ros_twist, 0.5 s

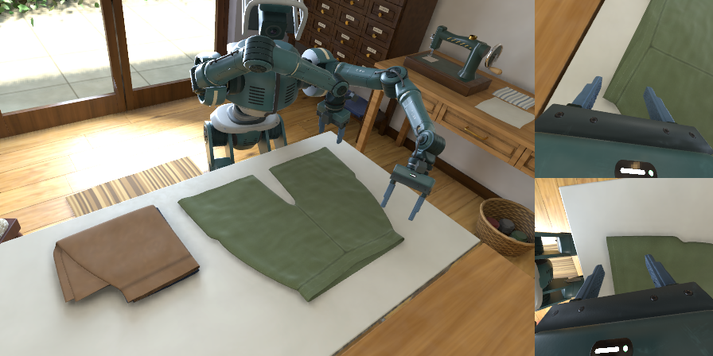R 277 180 906, -6 17 -98, 92 38 1, 72. L 684 177 916, 35 -46 -82, -87 -49 -9, 74. Base. Camera 1237 -540 1639, -68 35 -64, 36 92 12

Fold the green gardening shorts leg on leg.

right_twist: {linear: {x: 0.003, y: 0.003, z: -0.006}, angular: {x: 0.00, y: 0.00, z: -0.03}}
right_gripper: {position: 0.067}
left_twist: {linear: {x: 0.002, y: 0.000, z: -0.007}, angular: {x: -0.01, y: 0.01, z: 0.04}}
left_gripper: {position: 0.069}
cmd_vel: {linear: {x: 0.000, y: 0.000}, angular: {z: 0.000}}
